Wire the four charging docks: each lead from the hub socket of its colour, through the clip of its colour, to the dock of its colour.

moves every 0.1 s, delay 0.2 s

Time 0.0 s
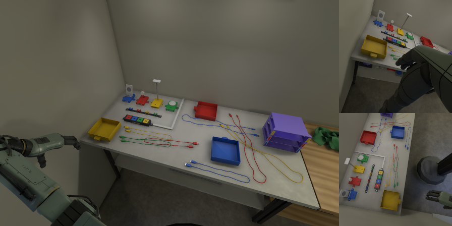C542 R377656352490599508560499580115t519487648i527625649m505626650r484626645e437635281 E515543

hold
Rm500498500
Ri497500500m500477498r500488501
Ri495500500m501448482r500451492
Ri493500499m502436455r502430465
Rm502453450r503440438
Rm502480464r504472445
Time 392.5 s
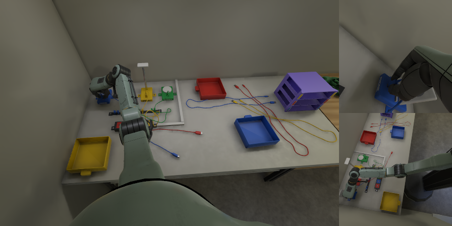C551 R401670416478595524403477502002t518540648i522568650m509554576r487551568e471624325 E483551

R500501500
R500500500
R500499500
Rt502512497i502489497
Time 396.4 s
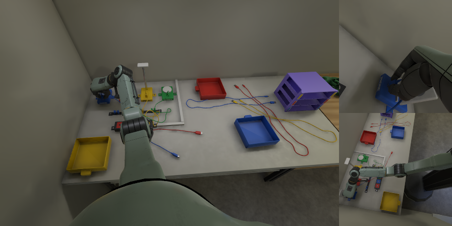C551 R401670416476594523403475500001t518541648i522568650m509554575r487551568e472624326 E483551

R500503500500502500500
R499503500500503500500
R499503500500500500500
R500503500500497500500
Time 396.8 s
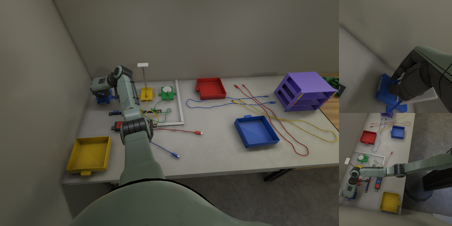C551 R401670416476594524403475502001t518541648i522568650m509554575r487551568e472625325 E483551

R500504500500499500500
R500504499499503500500
R500504499499501500500
R501504500500497500500
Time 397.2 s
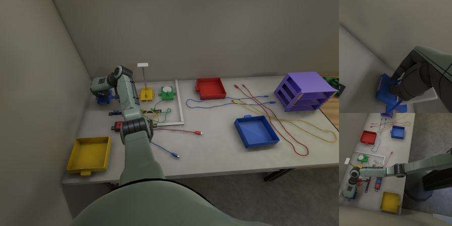C551 R401670415476594524403474502001t518541648i522568650m509554575r487551568e472625325 E483551

R501504501500499500500
R500504501500503500500
R499504500500501499500
R499505500500497499500
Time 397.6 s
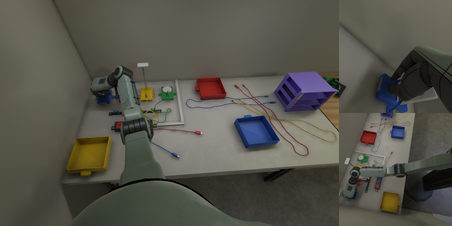C551 R401670416475594524403474502001t518541648i522568650m509554575r487551568e472625325 E483551

R499505500499499500500
R500505499499503500500
R500505499
R500505500500499500500
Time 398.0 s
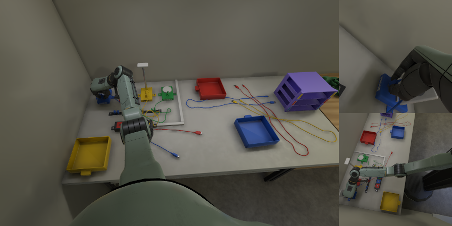C551 R401670415475594524403474502001t518541648i522568650m509554575r487551568e472625325 E483551

hold
hold
hold
Rt504518494i503482493
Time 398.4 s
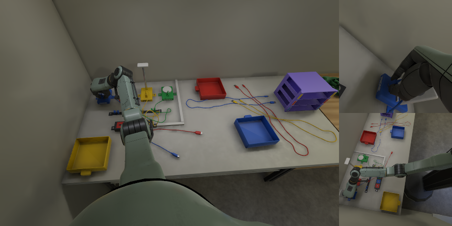C551 R401670416475594524403474501001t518541648i522568650m509554575r487551568e472625325 E483551

Rt504522493i503478491
R500506500499499499500
Ri504477491
R500506500500500500500
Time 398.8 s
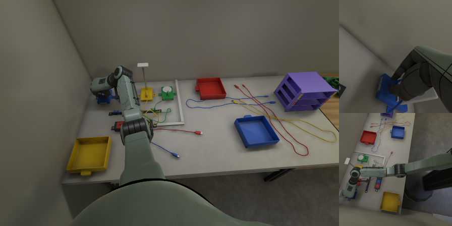C551 R401670416475594523403474501001t517541648i522568650m509554575r487551568e472624326 E483551

R500507499500501500500
R500508499
R500508500499499500500
R500509501t505523492
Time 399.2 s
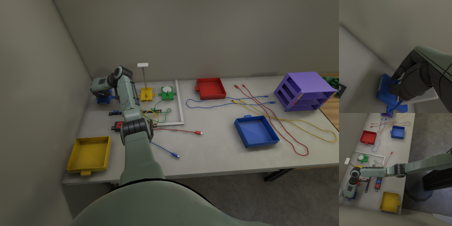C551 R401670416475594524403474501000t517541648i522568650m509554575r487551568e472625325 E483551

R500509501500501499500
R500510500500501499500
R500510499499499499500
R500510500
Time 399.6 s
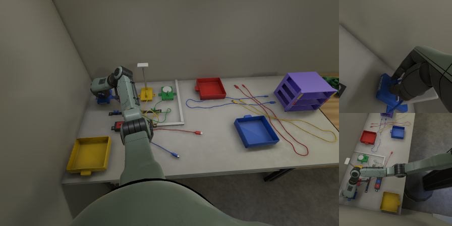C551 R401671416475594524403474501000t517542648i522568650m509554575r487551568e472625326 E483551

R500511500499500500500
hold
hold
hold
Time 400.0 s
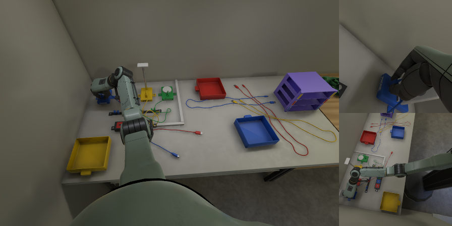C551 R401671416475594524403474501000t516542648i522568650m509554575r487551568e472624326 E483551

Rt506526491i505473488
R500511500t506527490i505472487
R500512500
hold
R500513500
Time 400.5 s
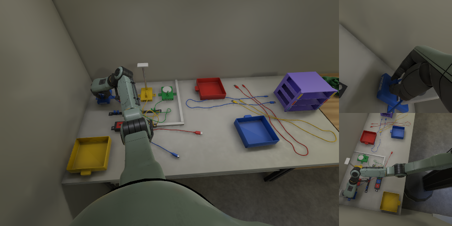C551 R401671416475594524404474501000t516542648i522568650m509554575r487551568e472624326 E483551

R500513500499499499500
R500514500
R499514500499501499500
R499514500
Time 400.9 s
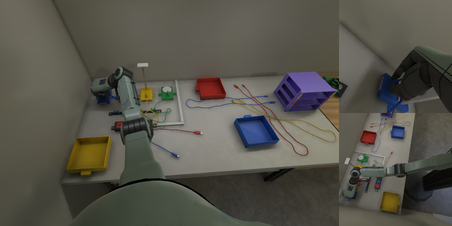C551 R401671416475594524403474500000t516543648i522568650m509554575r487551568e472624326 E483551

R499515500499499499500
hold
hold
R500515500
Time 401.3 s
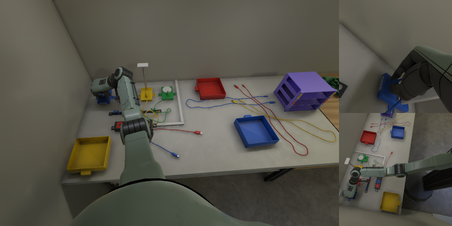C551 R401671416475594524403474500000t516543648i522569650m509554575r487551568e472624327 E483551

hold
R500514499
R501514499499499499500
R501514500499500499500
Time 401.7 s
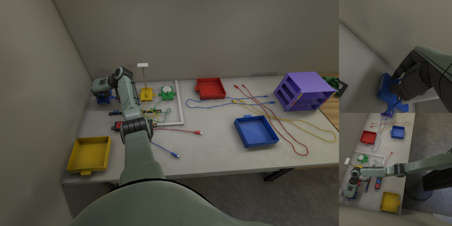C551 R401671416475594524403474500000t516543647i522569650m509554575r487551568e472624326 E483551

hold
R500514499i505470487
R500515499499499499500
hold
